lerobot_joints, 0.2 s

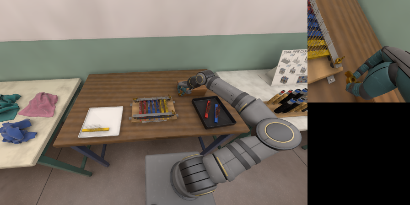R joints 81 61 94 105 -57 49 -7, 512 -59 127, 0 -1 -100, 87 49 0, 4, tips 13 27 104, 13 51 105, 5 37 56. Torso joints 508. Base. Head -4 50. Camera 16 152 636, 64 -4 -76, -7 -100 0
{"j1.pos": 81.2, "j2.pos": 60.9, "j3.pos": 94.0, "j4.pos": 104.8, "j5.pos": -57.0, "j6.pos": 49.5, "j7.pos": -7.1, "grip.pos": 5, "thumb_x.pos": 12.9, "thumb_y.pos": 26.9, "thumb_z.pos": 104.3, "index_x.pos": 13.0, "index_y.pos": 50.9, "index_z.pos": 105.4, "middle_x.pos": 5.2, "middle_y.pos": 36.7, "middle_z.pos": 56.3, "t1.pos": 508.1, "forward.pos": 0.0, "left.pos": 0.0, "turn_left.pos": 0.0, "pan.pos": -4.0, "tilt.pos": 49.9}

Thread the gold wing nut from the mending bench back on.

{"j1.pos": 80.9, "j2.pos": 53.3, "j3.pos": 96.3, "j4.pos": 114.5, "j5.pos": -59.0, "j6.pos": 43.6, "j7.pos": 7.8, "grip.pos": 0, "thumb_x.pos": 13.1, "thumb_y.pos": 30.9, "thumb_z.pos": 103.3, "index_x.pos": 13.5, "index_y.pos": 45.8, "index_z.pos": 103.4, "middle_x.pos": 5.1, "middle_y.pos": 36.6, "middle_z.pos": 56.1, "t1.pos": 507.3, "forward.pos": 0.0, "left.pos": 0.1, "turn_left.pos": 0.0, "pan.pos": -4.1, "tilt.pos": 49.9}
